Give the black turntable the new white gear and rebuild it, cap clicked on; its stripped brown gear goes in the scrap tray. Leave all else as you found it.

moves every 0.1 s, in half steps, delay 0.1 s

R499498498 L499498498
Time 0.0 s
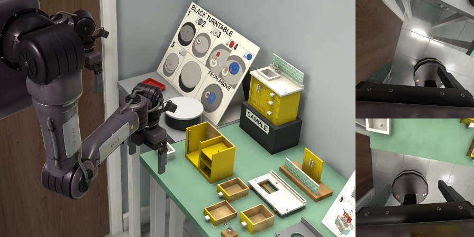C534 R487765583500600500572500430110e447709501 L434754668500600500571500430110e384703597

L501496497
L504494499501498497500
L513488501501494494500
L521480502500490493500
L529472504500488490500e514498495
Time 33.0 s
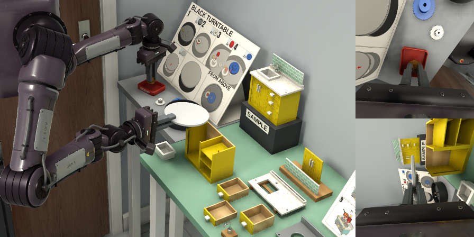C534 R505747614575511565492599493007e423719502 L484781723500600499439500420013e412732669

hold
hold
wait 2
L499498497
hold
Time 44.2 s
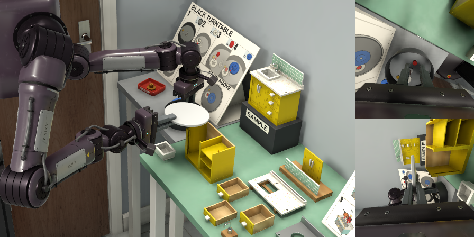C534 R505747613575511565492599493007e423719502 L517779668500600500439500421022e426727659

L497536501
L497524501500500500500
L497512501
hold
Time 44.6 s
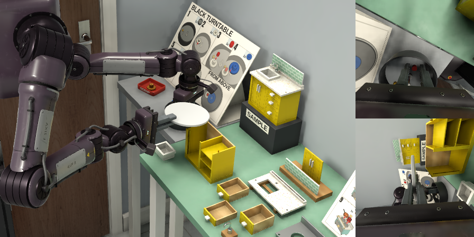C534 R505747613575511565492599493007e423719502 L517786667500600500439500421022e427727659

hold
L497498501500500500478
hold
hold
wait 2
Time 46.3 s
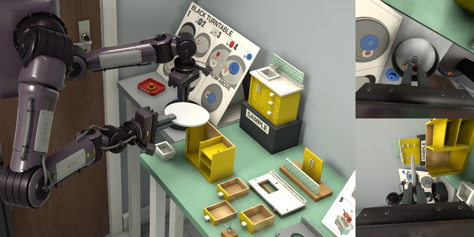C534 R505747613575511565492599493007e423719502 L511774678500600500439500421011e422729661

L492508514
L496502502
hold
hold
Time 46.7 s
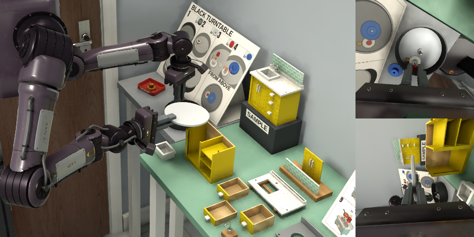C534 R505747613575511565492599493007e423719502 L509775681500600500439500421011e421730661

L497510501
L497522501498498499500
L497524501
L498516499
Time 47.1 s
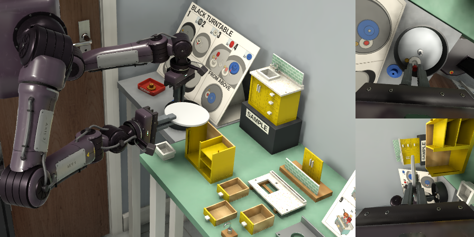C534 R505747613575511565492599493007e423719502 L509779681500600499440499420011e421730661

L498508499
hold
hold
hold
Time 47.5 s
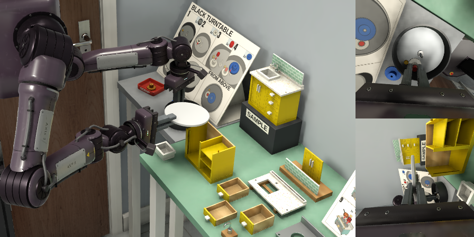C534 R505747613575511565492599493007e423719502 L509780681500600499440500420011e421730661

L497502501
L497506501
L497508501
L498508499
L498512499
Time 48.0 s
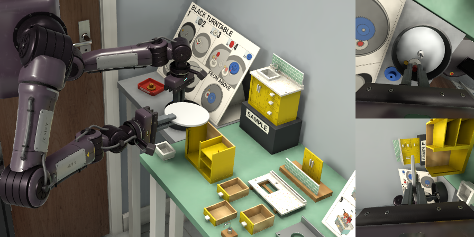C534 R505747613575511565492599493007e423719502 L509781681500600499440500420011e421730661

L497516501
hold
hold
L497510501
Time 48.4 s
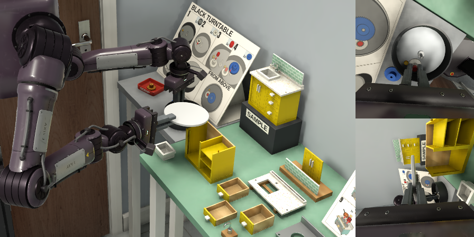C534 R505747613575511565492599493007e423719502 L509781681500600500440500420011e421730661

L497504501
L497498501
L498494499
L498492499
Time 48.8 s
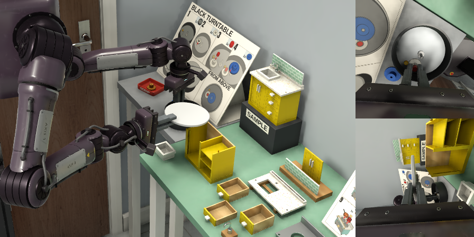C534 R505747613575511565492599493007e423719502 L509781681500600499440499420011e421730661

hold
L497494501
hold
hold
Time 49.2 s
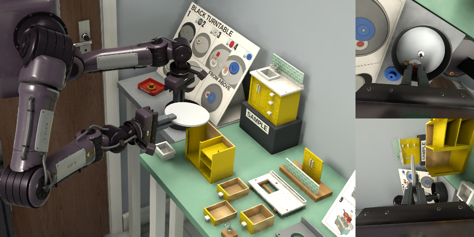C534 R505747613575511565492599493007e423719502 L509781681500600500440500420011e421730661

L497498501
L497502501500500500511
hold
hold
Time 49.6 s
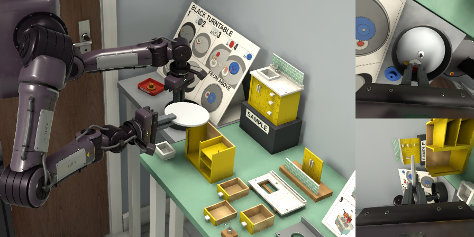C534 R505747613575511565492599493007e423719502 L509781681500600500440500420011e421730661

hold
hold
hold
L498496499
L498476503
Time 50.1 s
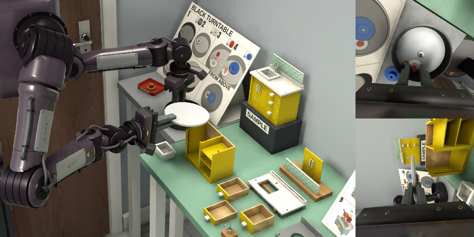C534 R505747613575511565492599493007e423719502 L509781681500600500440500420022e421730661

L497458512500500500516
L496464542
L496484574
L497506584
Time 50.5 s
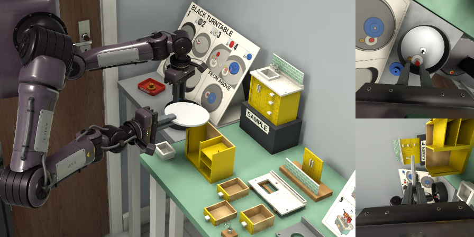C534 R505747613575511565492599493007e423719502 L509775685500600500440500420022e422729662

L498522575
L497536545
L497542517
L497528501
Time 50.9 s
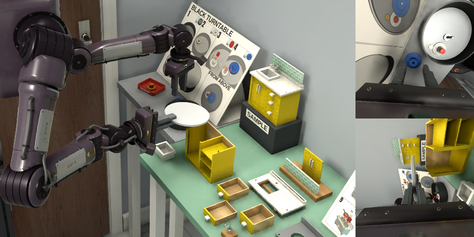C534 R505747614575511565492599493007e423719502 L509781700500600499440499420038e425727668

hold
hold
hold
L499512502
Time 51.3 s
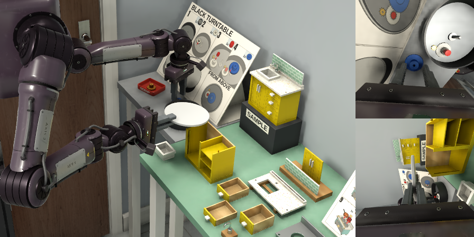C534 R505747613575511565492599493007e423719502 L509783700500600499440499420038e425727668

L499524502
L499524502501500498500
L499518502
L498510499
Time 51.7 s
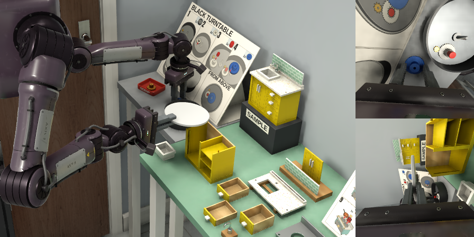C534 R505747613575511565492599493007e423719502 L509788701500600500440500420038e425727669

hold
hold
L497498501500500500462
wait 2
L498498499
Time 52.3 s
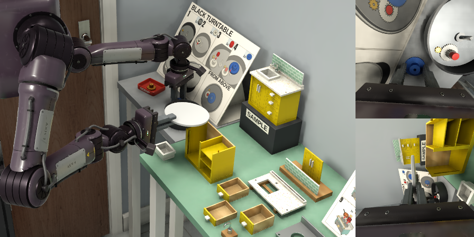C534 R505747613575511565492599493007e423719502 L509789701500600500440500420038e425727669

hold
hold
hold
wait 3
L498474499
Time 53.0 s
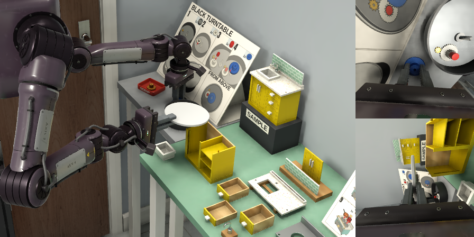C534 R505747613575511565492599493007e423719502 L509789701500600500440500420023e425727669

L498446499
L499426490
L501420475
L506446446
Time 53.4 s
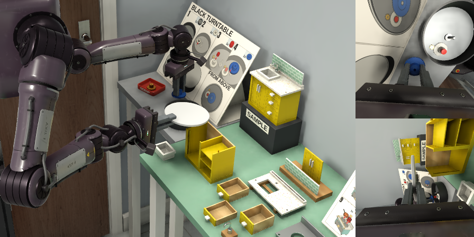C534 R505747613575511565492599493007e423719502 L510774698501600500440500420023e425727667

L512480416
L512496403
L511500409
L508510435
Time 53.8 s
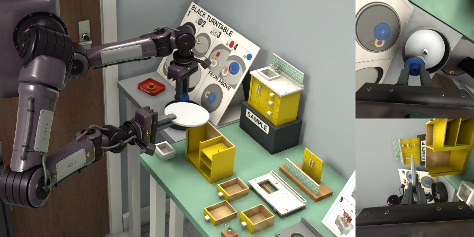C534 R505747613575511565492599493007e423719502 L512772681500600500440500420023e424728662

L504518461
L500514484
L498504496
hold
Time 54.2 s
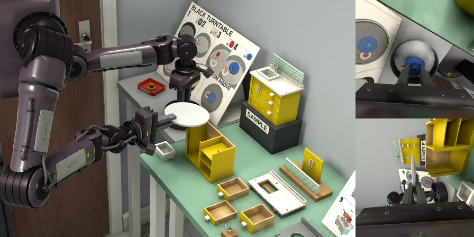C534 R505747613575511565492599493007e423719502 L513775674500600500440500420023e424728660

hold
L497504501
L497512501
L496514502
L496510502
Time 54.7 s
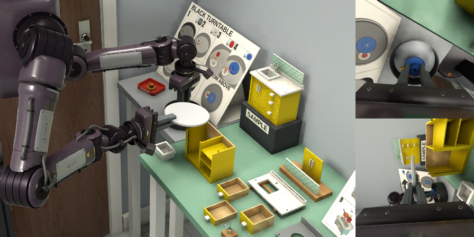C534 R505747613575511565492599493007e423719502 L513777674500600500440500420023e424729660

L497504501
hold
hold
L497510501
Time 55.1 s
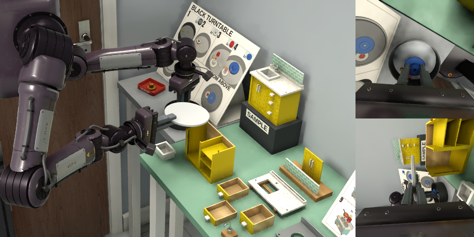C534 R505747613575511565492599493007e423719502 L513778674500600500440500420023e424729660

L497520501
L497522501
L498520499500500500513
L498512499
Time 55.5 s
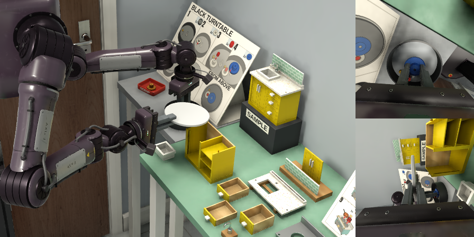C534 R505747613575511565492599493007e423719502 L513781674500600500440500420023e424729660

hold
L497500501
hold
hold
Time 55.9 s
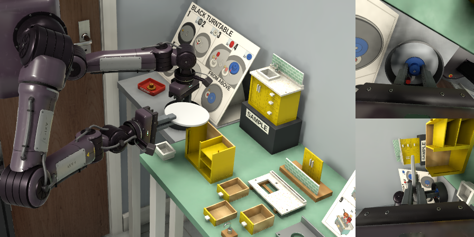C534 R505747613575511565492599493007e423719502 L513783674500600500440500420036e424729660

hold
hold
L497472501
L495446504500500500524
L479438525
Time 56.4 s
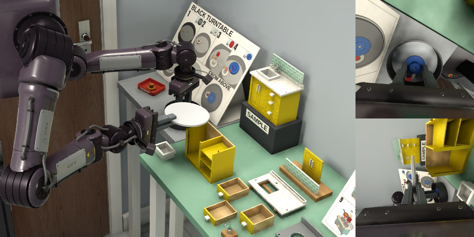C534 R505747613575511565492599493007e423719502 L513777674500600500440500420036e424729660

R498498503 L459444550
R496498523 L445460570
R494498550 L438478579
R495498576 L436486583e468510516
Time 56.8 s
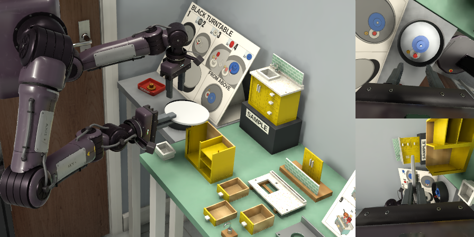C534 R505747618575511565492599493007e422722507 L502768688500600500440500420060e418731661

R496498595 L438486579e472508516
R494500601 L447488567
R494502601 L462490550
R495512596 L479494525
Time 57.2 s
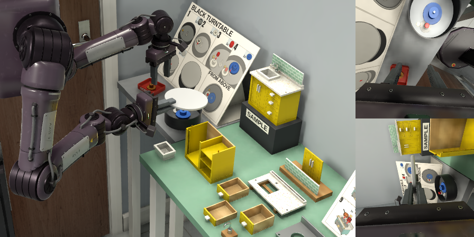C534 R505747638576511565492599493007e422730521 L492766702500600499440500420060e413732663

R495526592
R497544581e515516581
R496560570
R496568555 L498498499
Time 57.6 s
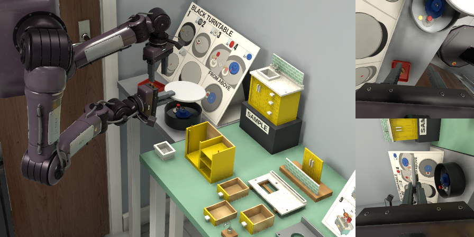C534 R504755658576511565492599493007e424735541 L491766704500600500439500420060e413733663

R495566544
R497552526
R498536508
R498520499
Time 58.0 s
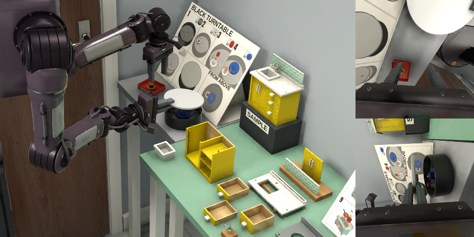C534 R504769666575511565492599493007e426736554 L491766704500600500440500420060e413733663

hold
hold
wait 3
R499498495 L500498496
hold
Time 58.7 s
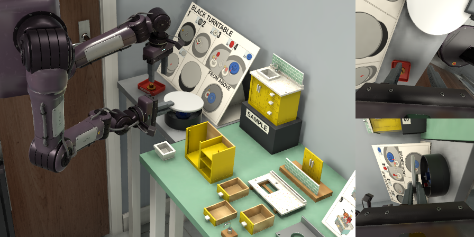C534 R504770666575511565492599493007e426736555 L491766704500600500440500420060e413733663

L499498495
R499496497
hold
R499498497
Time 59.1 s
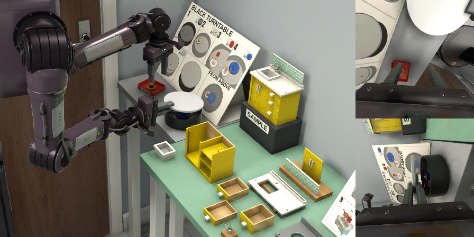C534 R504770666575511565492599493007e426736554 L491766703500600500440500420060e413733663

R499504497
R499514497
R499518497
R499516497
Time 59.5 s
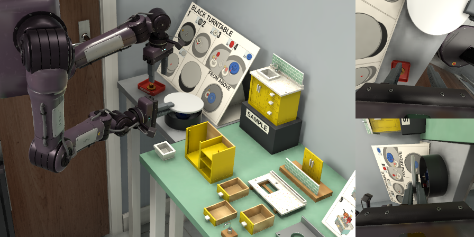C534 R504771666575511565492599493007e426736555 L491766703500600500440500420060e413733663

R499510497500500500510
R499502497500500500506
hold
hold
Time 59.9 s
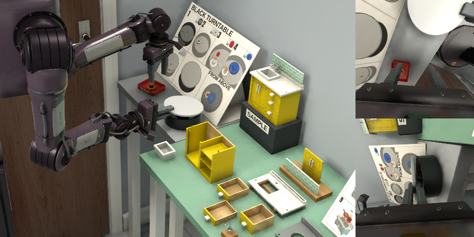C534 R504774666575511565491599493007e426736556 L491766704500600500440500420060e413733663

hold
hold
R496498495
R492498491
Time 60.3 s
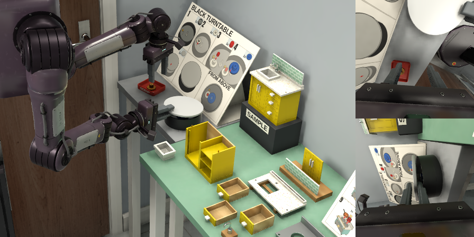C534 R504774666575511565492599493013e426736556 L491766703500600500440500420060e413733663

R489498487
R488496488 L499498497
R490498490
R492500493
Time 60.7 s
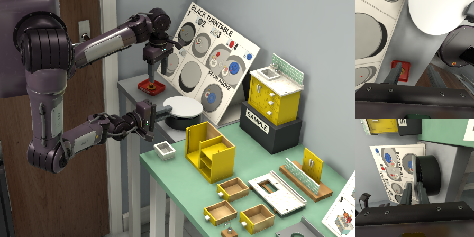C534 R502774664575511565491599493013e424736553 L491766703500600500440500420060e413733663

R498502496
R499506497
R499510497
R498512499
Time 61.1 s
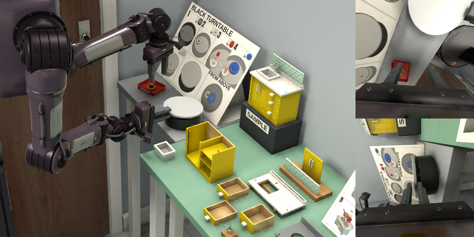C534 R501775663575511565491599493013e424736553 L491766703500600500440500420060e413733663

R498508499
hold
hold
hold
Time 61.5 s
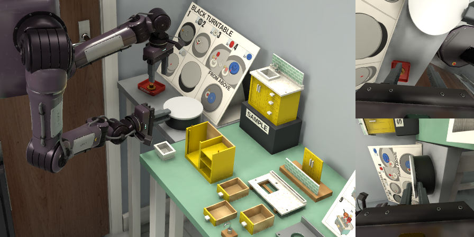C534 R501777664575511565492599493013e424736554 L491766704500600500440500420060e413733663

R486496485e500502484
R471490474
R465474468
R464452467501500498540
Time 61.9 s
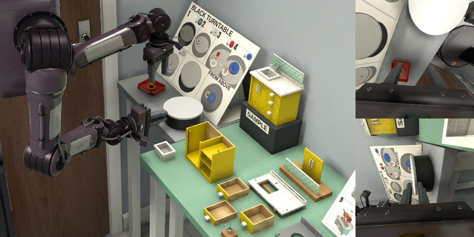C534 R497774659575511565491599493013e422736548 L491766703500600500440500420060e413733663

R462438466501500498540
R462430466500500500540
R469440470500500500540
R476454477500500500527
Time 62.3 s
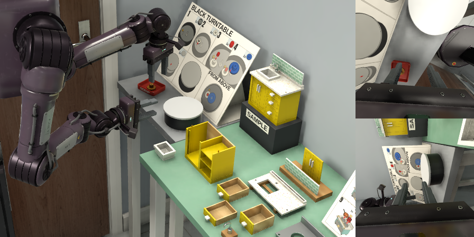C534 R489760652575511565492599492047e416734537 L491766703500600500440500420060e413733663

R486474487
hold
hold
hold
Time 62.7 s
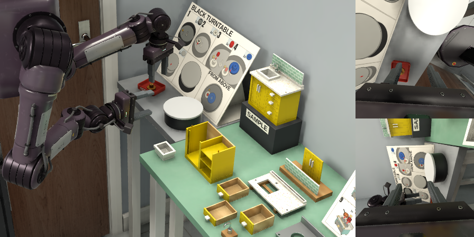C534 R487757651575512565491599492060e414733535 L491766703500600500440500420060e413733663

hold
hold
hold
hold
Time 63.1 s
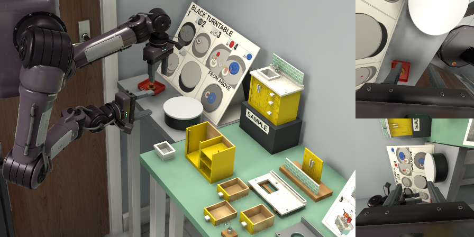C534 R487757651575511565492599492060e414733535 L491766703500600500440500420060e413733663

hold
hold
hold
hold
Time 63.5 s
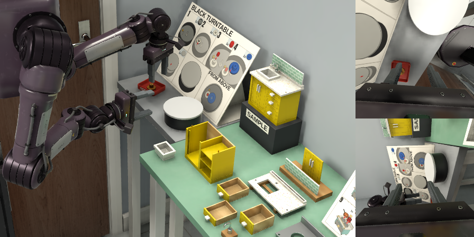C534 R487757651575511565492599492060e414733535 L491766703500600500440500420060e413733663

done
